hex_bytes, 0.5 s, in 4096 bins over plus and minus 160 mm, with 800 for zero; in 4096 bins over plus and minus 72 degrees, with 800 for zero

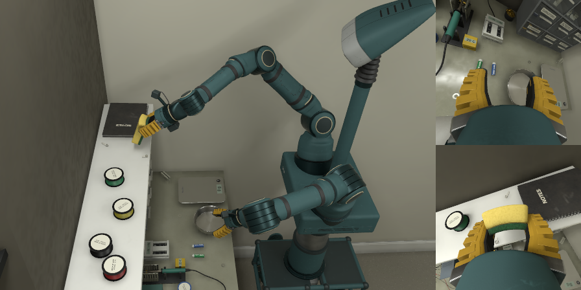R -207 932 1197, -82 57 3, 8 6 99, 49. L 60 1355 1121, -76 62 19, -2 -31 95, 62. Camera 1508, 3 64 77, 100 -5 0

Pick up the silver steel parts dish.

8027FC7FD8037FE7FA7A05148FD8517C183164B551
